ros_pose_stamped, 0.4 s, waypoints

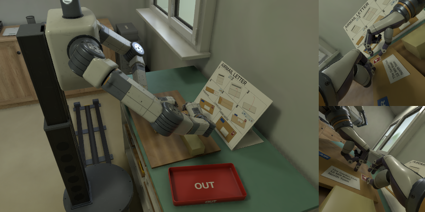R 536 -89 57, 4 69 -72, 3 72 70, 18, tips 16 30 124, 24 64 125, 7 64 126, -10 40 66, -21 39 60. L 484 -54 37, 43 1 -90, -90 -4 -43, 0, tips 21 -44 80, 17 -49 125, 7 -44 74, -10 -40 66, -23 -38 59. Base. Camera 58 -1005 854, 27 76 -60, 95 -32 2
right_pose: {position: {x: 0.5360, y: -0.0890, z: 0.0573}, orientation: {x: 0.022, y: 0.927, z: 0.375, w: 0.011}}
right_gripper: {position: 0.0183}
right_thumb: {thumb_x: 0.0156, thumb_y: 0.0304, thumb_z: 0.1242}
right_index: {index_x: 0.0240, index_y: 0.0636, index_z: 0.1255}
right_middle: {middle_x: 0.0067, middle_y: 0.0636, middle_z: 0.1257}
right_ring: {ring_x: -0.0099, ring_y: 0.0402, ring_z: 0.0661}
right_little: {little_x: -0.0212, little_y: 0.0392, little_z: 0.0596}
left_pose: {position: {x: 0.4843, y: -0.0544, z: 0.0368}, orientation: {x: -0.703, y: 0.676, z: -0.157, w: 0.156}}
left_gripper: {position: 0.0000}
left_thumb: {thumb_x: 0.0211, thumb_y: -0.0443, thumb_z: 0.0801}
left_index: {index_x: 0.0174, index_y: -0.0486, index_z: 0.1248}
left_middle: {middle_x: 0.0065, middle_y: -0.0438, middle_z: 0.0741}
left_ring: {ring_x: -0.0098, ring_y: -0.0400, ring_z: 0.0660}
left_little: {little_x: -0.0226, little_y: -0.0385, little_z: 0.0592}
base: {forward: 0.0000, left: 0.0000, turn_left: 0.000}

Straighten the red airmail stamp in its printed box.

right_pose: {position: {x: 0.5361, y: -0.0870, z: 0.0511}, orientation: {x: 0.018, y: 0.927, z: 0.375, w: 0.010}}
right_gripper: {position: 0.0181}
right_thumb: {thumb_x: 0.0154, thumb_y: 0.0302, thumb_z: 0.1242}
right_middle: {middle_x: 0.0067, middle_y: 0.0637, middle_z: 0.1256}
right_ring: {ring_x: -0.0100, ring_y: 0.0403, ring_z: 0.0661}
right_little: {little_x: -0.0209, little_y: 0.0391, little_z: 0.0596}
left_pose: {position: {x: 0.4849, y: -0.0540, z: 0.0326}, orientation: {x: -0.702, y: 0.678, z: -0.154, w: 0.154}}
left_thumb: {thumb_x: 0.0210, thumb_y: -0.0444, thumb_z: 0.0802}
left_index: {index_x: 0.0172, index_y: -0.0474, index_z: 0.1244}
left_ring: {ring_x: -0.0099, ring_y: -0.0400, ring_z: 0.0659}
left_little: {little_x: -0.0226, little_y: -0.0384, little_z: 0.0592}
base: {forward: 0.0000, left: -0.0001, turn_left: 0.000}
